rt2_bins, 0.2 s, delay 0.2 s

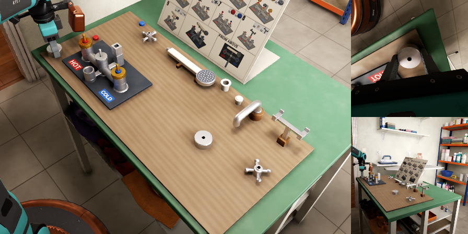R 439 458 28, 0 0 -100, 20 98 0, 49. Camera 198 -506 790, 39 49 -78, 79 -61 1

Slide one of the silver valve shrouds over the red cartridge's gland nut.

0 132 123 157 128 128 150 164
